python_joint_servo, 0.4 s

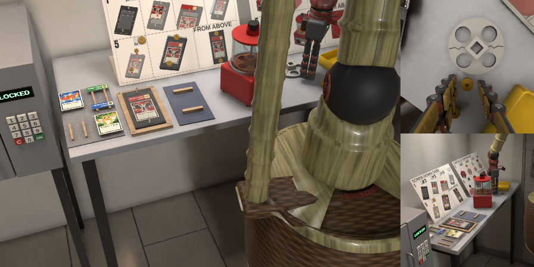R joints 14 18 34 95 1 33 -70, 546 -125 33, -1 1 -100, 83 -56 -1, 37. Torso joints 244. Camera -567 368 775, 75 -10 -65, -13 -99 0
arm.servo_j([0.241, 0.318, 0.599, 1.662, 0.010, 0.569, -1.225])
arm.gripper.move(0.037)
torso.move(0.244)

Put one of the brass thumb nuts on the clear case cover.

arm.servo_j([0.241, 0.331, 0.607, 1.657, 0.010, 0.551, -1.224])
